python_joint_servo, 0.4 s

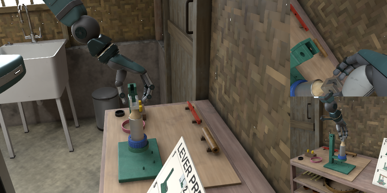R joints 2 27 118 -4 -24, 600 -19 244, 7 -25 -97, 96 29 0, 41, tips 15 18 124, 24 74 125, 6 73 125. Torso joints 750. Base. Camera 761 -727 584, -16 89 -42, 99 15 -7
arm.servo_j([0.037, 0.473, 2.060, -0.078, -0.414])
arm.gripper.move(0.041)
arm.move_thumb(0.015, 0.018, 0.124)
arm.move_index(0.024, 0.074, 0.125)
arm.move_middle(0.006, 0.073, 0.125)
torso.move(0.750)
base.move(0.000, 0.000, 0.000)

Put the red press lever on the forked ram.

arm.servo_j([0.036, 0.464, 2.060, -0.069, -0.414])
arm.gripper.move(0.046)
arm.move_index(0.024, 0.076, 0.125)
arm.move_middle(0.006, 0.076, 0.126)
